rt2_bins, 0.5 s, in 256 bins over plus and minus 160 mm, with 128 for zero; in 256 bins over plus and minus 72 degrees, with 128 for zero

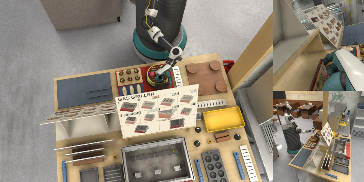R 415 -783 117, 50 -67 -55, -75 -65 12, 48, tips 15 3 124, 15 87 125, 6 46 63, -10 43 56, -22 42 51. Base. Camera 619 -1365 1538, -21 30 -93, 85 53 -2

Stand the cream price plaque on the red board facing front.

0 129 129 123 131 124 128 167 128 128 128 128 128 128 128 128 128 128 128 128 128 128 128 128 128 128
